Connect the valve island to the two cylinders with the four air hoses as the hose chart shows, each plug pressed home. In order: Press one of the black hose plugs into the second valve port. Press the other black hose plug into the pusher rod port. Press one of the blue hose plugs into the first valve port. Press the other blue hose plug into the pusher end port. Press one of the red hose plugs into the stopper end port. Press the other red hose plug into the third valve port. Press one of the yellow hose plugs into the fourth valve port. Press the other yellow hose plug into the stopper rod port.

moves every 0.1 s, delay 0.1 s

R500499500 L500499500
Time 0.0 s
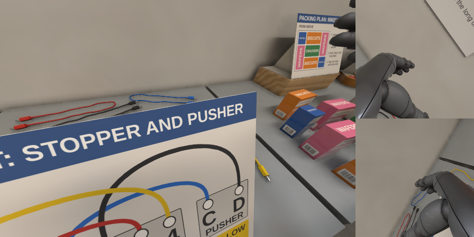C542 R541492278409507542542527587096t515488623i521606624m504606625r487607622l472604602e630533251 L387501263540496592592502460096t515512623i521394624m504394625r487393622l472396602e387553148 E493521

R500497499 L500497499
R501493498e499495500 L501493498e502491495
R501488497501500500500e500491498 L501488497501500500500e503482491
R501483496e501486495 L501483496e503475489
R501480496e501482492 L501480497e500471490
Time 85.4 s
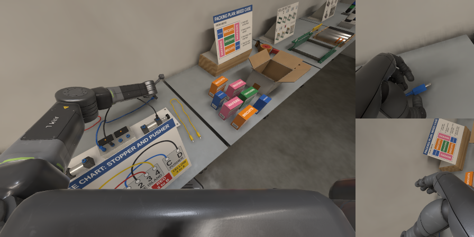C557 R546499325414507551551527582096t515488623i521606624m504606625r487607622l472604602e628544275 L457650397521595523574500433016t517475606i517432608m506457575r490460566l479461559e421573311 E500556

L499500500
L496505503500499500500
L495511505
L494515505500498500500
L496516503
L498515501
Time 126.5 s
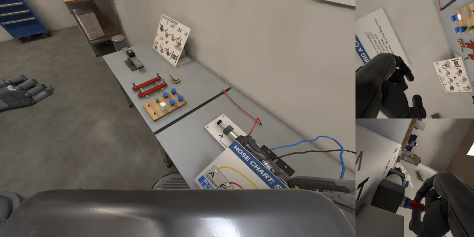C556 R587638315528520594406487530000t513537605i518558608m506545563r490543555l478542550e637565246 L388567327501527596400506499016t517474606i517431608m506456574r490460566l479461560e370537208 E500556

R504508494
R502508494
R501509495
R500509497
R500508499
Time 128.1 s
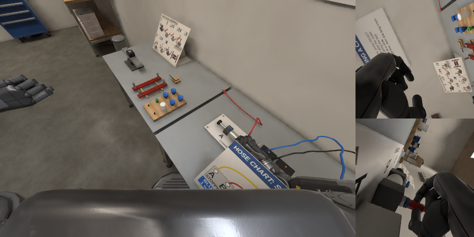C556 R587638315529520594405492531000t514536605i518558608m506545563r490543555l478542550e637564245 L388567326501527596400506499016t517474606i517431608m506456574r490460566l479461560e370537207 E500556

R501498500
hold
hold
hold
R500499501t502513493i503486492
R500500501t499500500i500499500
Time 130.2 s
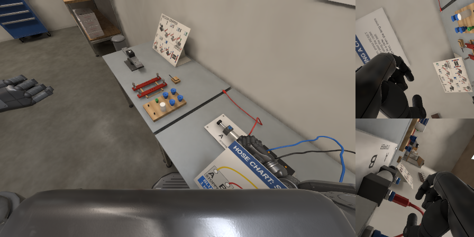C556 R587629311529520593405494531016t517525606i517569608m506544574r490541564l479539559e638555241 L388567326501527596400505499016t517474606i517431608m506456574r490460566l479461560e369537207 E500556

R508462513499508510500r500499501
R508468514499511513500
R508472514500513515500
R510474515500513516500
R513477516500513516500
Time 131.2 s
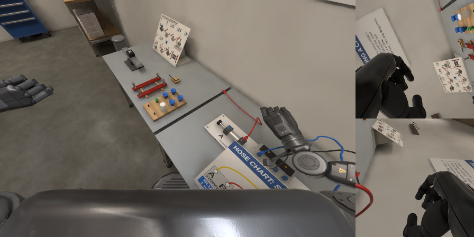C556 R599602324547540579432459561016t517525606i517569608m506543574r490540566l479539559e638539232 L388567326501527596400505499016t517474606i517431608m506456574r490460566l479461560e370537207 E500556

R525498519500514516500
R526501518500514515500
R526503517499513515500
R526504517499513516500
R526505516499513516500
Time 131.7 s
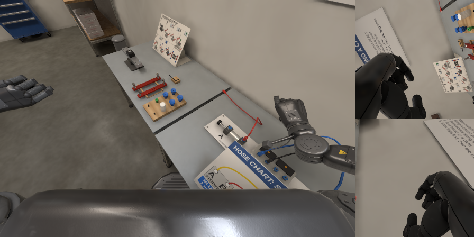C556 R612601333551555566462445575016t517525606i517569608m506543574r490540566l479539559e638542234 L388567326501527596400505499016t517474606i517431608m506456574r490460566l479461560e369537207 E500556

R526506516499513515500
R521505513499511512500
R510502507
R502500502
hold
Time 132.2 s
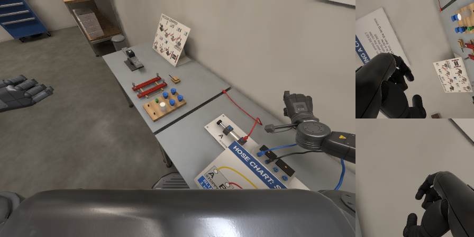C556 R624604340548568555493441580016t517525606i517569608m506543574r490540566l479539559e638545236 L388567326501527596400505499016t517474606i517431608m506456574r490460566l479461560e369537207 E500556

hold
R500500501500500500500 B500501502
B504504511
B510510528
B515516544
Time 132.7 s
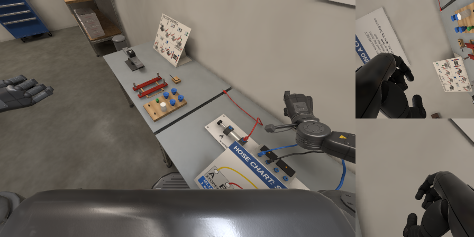C556 R624604340548568555493441580016t517525606i517569608m506543574r490540566l479539559e638545238 L388567326501527596400505499016t517474606i517431608m506456574r490460566l479461560e369537207 E500556

B516518548
B514515540
B508509522
hold
hold
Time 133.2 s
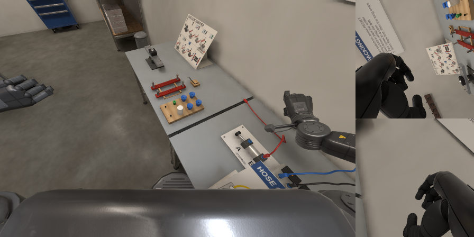C557 R624604339549568555492441581016t517525606i517569608m506543574r490540566l479539559e640545234 L388568326501528596400506499016t517474606i517431608m506456574r490460566l479461560e371537205 E500556

hold
hold
hold
hold
hold
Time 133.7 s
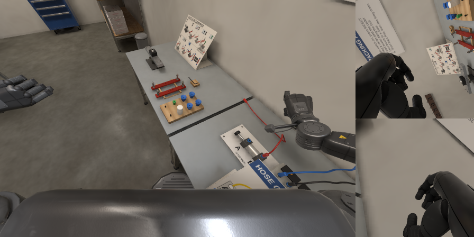C556 R624604340548568555493441580016t517525606i517569608m506543574r490540566l479539559e638545237 L388567326501527596400505499016t517474606i517431608m506456574r490460566l479461560e369537207 E500556

hold
hold
hold
R499505511500504505500
R498510520499508510500
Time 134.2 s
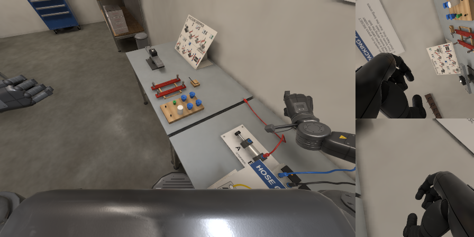C556 R624604340548568555493441580016t517525606i517569608m506543574r490540566l479539559e638545236 L388567326501527596400505499016t517474606i517431608m506456574r490460566l479461560e369537207 E500556

R496514527499511513500
R497514528499512514500
R496515528499512515500
R497515528499513515500
R496516528499513515500
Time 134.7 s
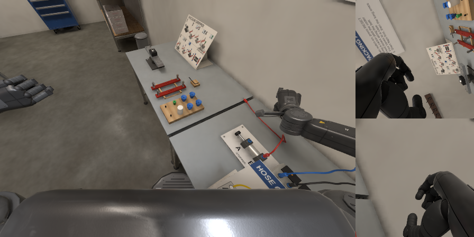C557 R622611351541579546520443580016t517525606i517569608m506543574r490540566l479539559e637556248 L388567326501528596400505499016t517474606i517431608m506456574r490460566l479461560e369537207 E500556

R497517528499513514500
R497517528499512515500
R497517527499512515500
R497518526499513515500
R496518527499513514500
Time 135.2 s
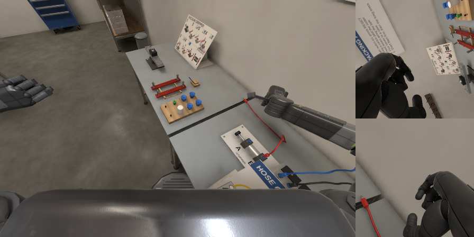C557 R620620364528589536551455573016t517525606i517569608m506543574r490540566l479539559e632568262 L388567326501527596400505499016t517474606i517431608m506456574r490460566l479461560e370537206 E500556

R497519526500512514500e484514527
R497519525500512515500
R497521524499512515500
R497521524499513515500
R498522522499513514500
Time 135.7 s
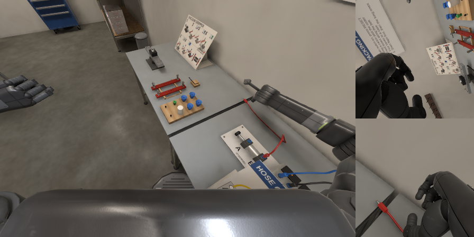C556 R618631377510595530575472560016t517525606i517569608m506543574r490540566l479539559e624576276 L388567326501527596400505499016t517474606i517431608m506456574r490460566l479461560e370537207 E500556

R498524521499513515500
R498525519500512515500
R498526516500512514500
R499526511500508510500
R500524507500505505500
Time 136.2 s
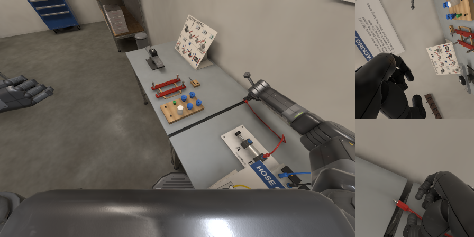C557 R616643387492595529591495541016t517525606i517569608m506543574r490540566l479539559e613583286 L388567326501528596400505499016t517474606i517431608m506456574r490460566l479461560e370537206 E500556

R500515503500502502500
hold
hold
hold
hold
hold
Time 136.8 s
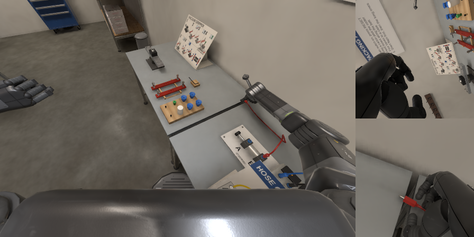C557 R615650389488595529593500537016t517525606i517569608m506543574r490540566l479539559e608586289 L388568326501527596400505499016t517474606i517431608m506456574r490460566l479461560e370537206 E500556

R501500499
hold
hold
hold
R507505505500503500500
R513510510500505500500
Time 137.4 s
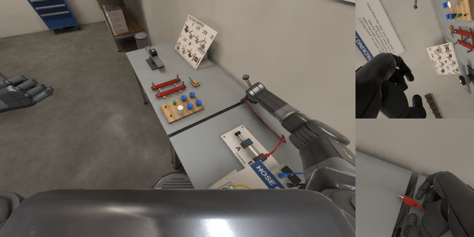C557 R615650389488595529593500537016t517525606i517569608m506543574r490540566l479539559e609586289 L388567326501527596400505499016t517474606i517431608m506456574r490460566l479461560e370537206 E500556

R513515511500506500500
R510516508500506500500
R505516504
R502514501
R500511500
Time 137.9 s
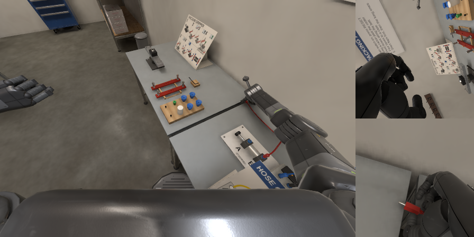C557 R620657392491595529596500529016t517525606i517569608m506543574r490540566l479539559e600588295 L388568326501528596400505499016t517474606i517431608m506456574r490460566l479461560e370537206 E500556

R501508499
hold
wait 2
Rt500504500i500495500
hold
Rt500504500i500495500
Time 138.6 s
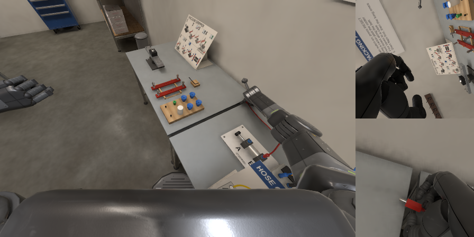C557 R620661392491595530596500529015t517526606i517568608m506543574r490540566l479539559e598589296 L388568326501528596400506499016t517474606i517431608m506456574r490460566l479461560e370537206 E500556

Ri501495500
Rt501502500i501495500
R500500501t501502500i501495500
Rt500503500i500495500
Rt500501500i499500500
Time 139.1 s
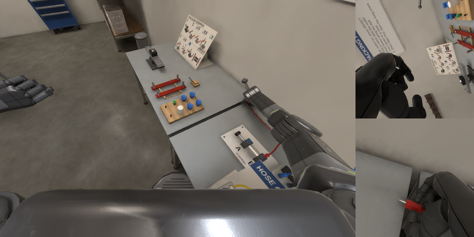C557 R620661392491595530596500529006t518531606i519560608m506543574r490540566l479539559e598589296 L388568326501527596400506499016t517474606i517431608m506456574r490460566l479461560e370537206 E500556

Rt500507497i501493496m500500498r500501499l500500499
Rt502515492i503486491m500500497r500500497l501500497
Rt502520488i504481487m500500497
Rt502515492i503487493m500500497r500500497
Rt502512495i502489495m500500497r500500497l501501497
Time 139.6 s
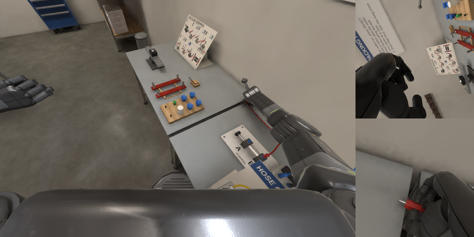C557 R620661392491595530596500529002t518533605i519557606m506543572r490540564l479539558e597589296 L388568326501528596400506499016t517474606i517431608m506456574r490460566l479461560e370537206 E500556

Rt501508497i502492497m500500497r500500497
Ri501491496m500500497r500500497
Rm500500497r500500497l500500498
hold
Rt501509495m500500497r500501497l500500498
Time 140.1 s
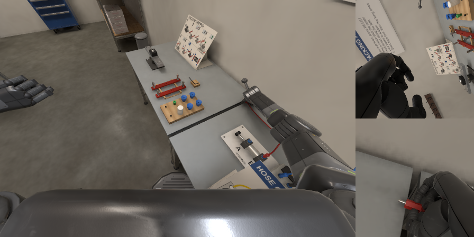C557 R620661393491595530596500529002t518534606i519557607m506544568r491540560l480540554e598589296 L388568326501527596400506499016t517474606i517431608m506456574r490460566l479461560e370537206 E500556

hold
hold
R500493499m500501498r499501499l500501499
R499486498500500499500e514494495
R496477496500497496500
R493473494501493493500r500502499l500501500
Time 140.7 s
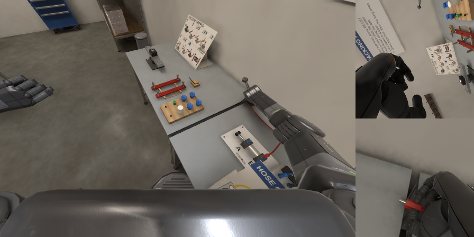C557 R620659392491595530596500529002t518534606i518557607m506544563r490541557l479540552e600588295 L388568326501528596400506499016t517474606i517431608m506456574r490460566l479461560e370537206 E500556

R490471493502489490500t501510494i502490495
R489473492502487487500t502512493i503488494
R488474491501486486500t502514492i503486493
R487474491502485486500t502516490i501484491
R487475491502485486500t504518489i498484490
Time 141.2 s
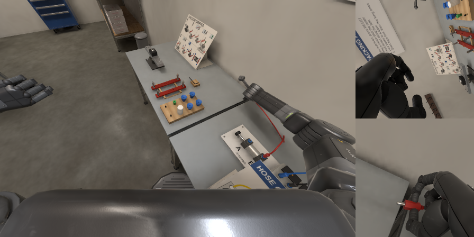C557 R616645389502595532589483543001t517534606i524556607m506545563r490543556l478542551e611584287 L388567326501527596400506499016t517474606i517431608m506456574r490460566l479461560e370537206 E500556

R487476490502485486500t504520487i503481487
R486475490502485485500e515488488
R485476490502485485500t503519488
R485476490502486486500
R485477490502486486500
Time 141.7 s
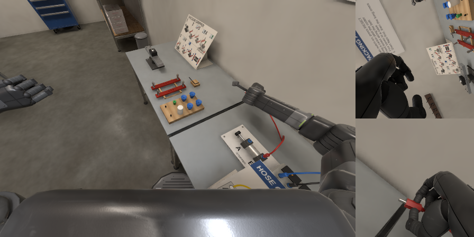C557 R609631384519590539564459565001t518535605i519557607m506545563r490543556l478542551e619579281 L388567326501527596400505499016t517474606i517431608m506456574r490460566l479461560e370537206 E500556

R486477489502485486500
R485477489502485486500t502517490i504483489l500500499
R485477489502486486500t502514492i503486491
R484477490502485486500i503486492m500501499
R485477490502485486500t501509495i502490495r499501499l500501500
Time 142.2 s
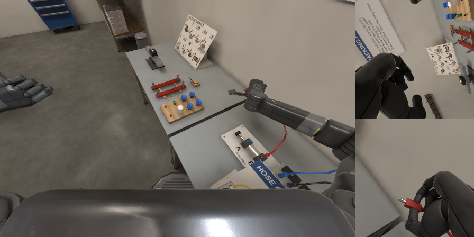C557 R601619378530582548534444575001t518535606i519557607m506545563r490543556l478542551e625574275 L388567326501527596400505499016t517474606i517431608m506456574r490460566l479461560e370537206 E500556

R485477489502485486500t501508496i502491496
R484478489502486485500t501509495i502490495
R484478489502486485500t500509495i501491495m500500501e508487490
R484478489502485486500i501491495r500499500l501499500e508485490
R484478489502485486500t500510494i502490494
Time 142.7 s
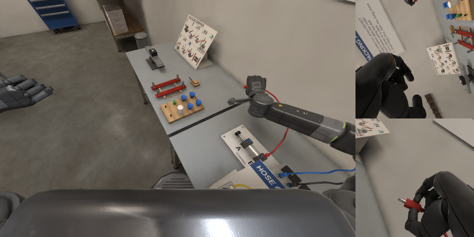C557 R593607373537571560498437577002t519534606i518557608m506546562r489544555l478543550e629569269 L388567326501527596400505499016t517474606i517431608m506456574r490460566l479461560e370537207 E500556

R484478489502485486500
R485479489502487487500t501509495i502491495
R490486493501491491500
hold
hold
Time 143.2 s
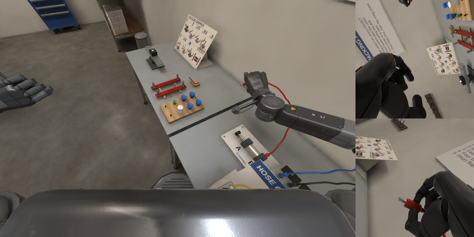C557 R586596368537561570467438571002t519534606i519557608m506546563r490543555l478542550e633563264 L388567326501527596400506499016t517474606i517431608m506456574r490460566l479461560e370537207 E500556

hold
hold
hold
hold
hold
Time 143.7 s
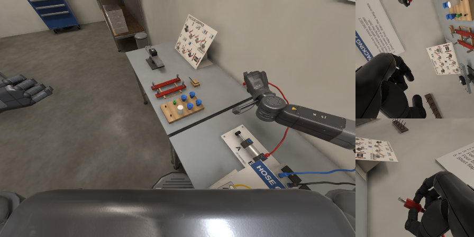C557 R586596368536561571466438571002t519534606i519557608m506546563r490543555l478542550e633563264 L388567326501527596400505499016t517474606i517431608m506456574r490460566l479461560e370537206 E500556

R501500502
hold
hold
R500500501
hold
